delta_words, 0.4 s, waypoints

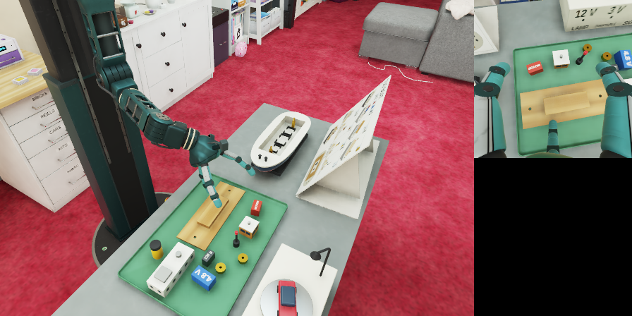R -26 637 606, 49 79 -37, -84 31 -45, 148, tips 0 -84 153, 73 42 153, -73 42 153. Base. Camera 1516, 1 66 75, 100 -1 0

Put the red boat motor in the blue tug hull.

R right 2 tipaway 2 tipleft 2 close 5t500507500i495497500m505497500
